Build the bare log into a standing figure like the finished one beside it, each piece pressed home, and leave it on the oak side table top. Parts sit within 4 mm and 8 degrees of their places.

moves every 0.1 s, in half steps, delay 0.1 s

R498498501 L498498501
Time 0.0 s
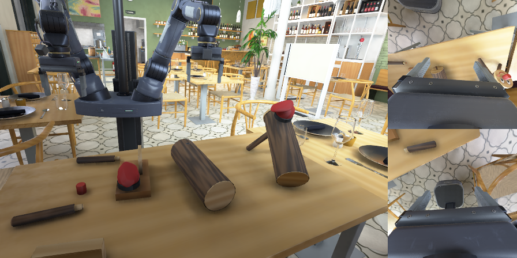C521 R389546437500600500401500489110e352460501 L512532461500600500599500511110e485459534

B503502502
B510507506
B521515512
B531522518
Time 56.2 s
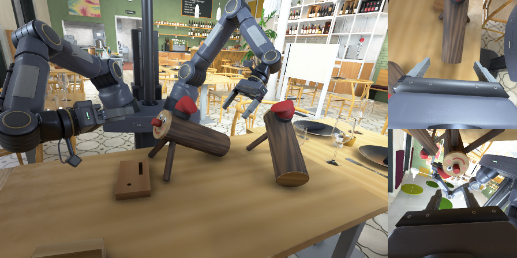C521 R457544388573501568440548564054e391502411 L539553437443577471454500589110e545462510

hold
hold
hold
hold
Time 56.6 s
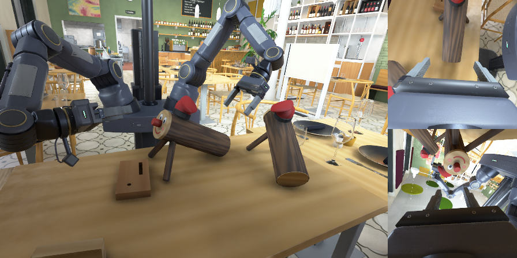C521 R457543388573501568440548564054e391502411 L540552437443577471454500589110e544461512

hold
hold
hold
hold
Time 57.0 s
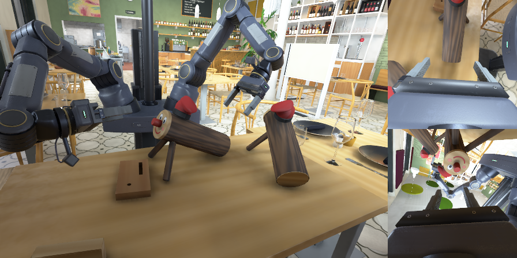C521 R457543388573501568440548564054e391502411 L540552437443577471454500589110e544461511

hold
hold
hold
hold
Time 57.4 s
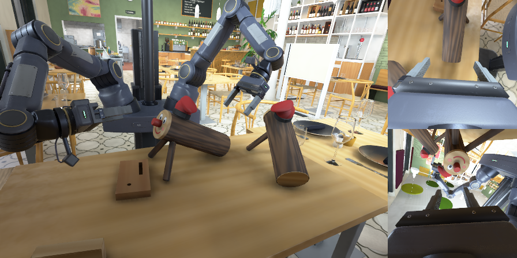C521 R457543388573501568440548564054e391502411 L540552437443577471454500589110e544461511

done
